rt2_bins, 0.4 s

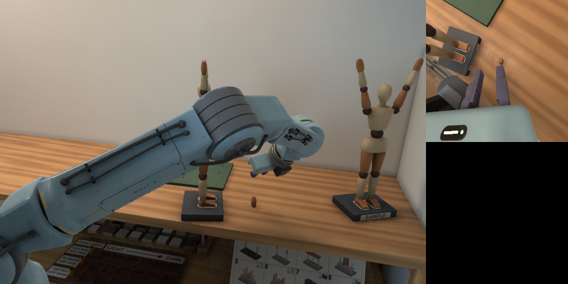R 612 -360 130, 48 48 -74, 70 -71 0, 25. Camera -297 -430 541, 91 22 -34, 24 -97 2

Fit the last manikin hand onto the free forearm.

0 140 128 88 133 122 107 168
